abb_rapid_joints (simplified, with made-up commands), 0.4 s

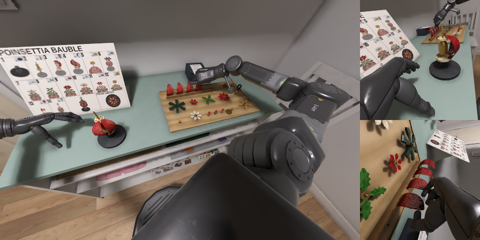R joints 120 101 -121 94 122 -41 -105, 449 -554 881, 59 -28 -75, 42 91 0, 22, tips 17 21 106, 17 73 108, 6 43 74, -10 40 66, -22 39 59. L joints 67 20 -42 50 105 -86 -49, 562 84 861, -37 -39 -85, -31 91 -29, 96, tips 15 12 123, 21 -106 124, 4 -106 125, -13 -107 122, -28 -104 102. Torso joints 230. Base. Head -43 49. Camera 98 -55 1309, 41 -44 -80, -67 -74 7
T_ROB_R: MoveAbsJ [120.4,100.9,-121.5,93.7,122.2,-40.6,-104.6], v10, fine, tool0;
T_ROB_R: g_MoveTo 22.4;
T_ROB_R: Set_thumb [16.9,20.9,106.3];
T_ROB_R: Set_index [16.6,73.1,108.0];
T_ROB_R: Set_middle [6.3,43.5,74.0];
T_ROB_R: Set_ring [-9.6,40.3,65.8];
T_ROB_R: Set_little [-21.6,39.4,59.1];
T_ROB_L: MoveAbsJ [66.7,20.4,-42.4,50.2,105.1,-86.4,-48.7], v10, fine, tool0;
T_ROB_L: g_MoveTo 96.0;
T_ROB_L: Set_thumb [15.1,12.0,123.1];
T_ROB_L: Set_index [21.1,-105.7,124.2];
T_ROB_L: Set_middle [4.0,-106.2,125.3];
T_ROB_L: Set_ring [-12.5,-106.9,121.5];
T_ROB_L: Set_little [-28.1,-104.4,102.2];
Set_torso [230.3];
Set_base [0.0,0.0,0.0];
Set_head [-42.5,49.0];

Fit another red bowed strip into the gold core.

T_ROB_R: MoveAbsJ [120.4,100.9,-121.4,93.6,122.2,-40.7,-104.6], v10, fine, tool0;
T_ROB_R: g_MoveTo 14.9;
T_ROB_R: Set_thumb [16.9,25.9,106.3];
T_ROB_R: Set_index [16.6,68.1,108.0];
T_ROB_R: Set_middle [6.3,43.5,73.5];
T_ROB_R: Set_ring [-9.6,40.5,65.5];
T_ROB_R: Set_little [-21.3,39.2,58.4];
Set_base [0.0,0.1,0.0];
